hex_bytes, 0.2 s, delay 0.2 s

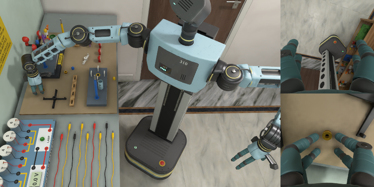R -498 1112 848, -3 100 -1, 33 0 -94, 31, tips 18 -24 131, 19 23 131, -19 23 131, -19 -23 131. L 558 945 399, 0 100 0, -95 0 -33, 112, tips 19 66 131, 19 -66 131, -19 -66 131, -19 66 131. Base. Camera 1139, 7 79 61, 100 -8 0

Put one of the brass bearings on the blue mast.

800800800800800800C648018367FE8007CF7FB8007CB80180082D803800800800800800800000800800800800800800800800800800800800800800800
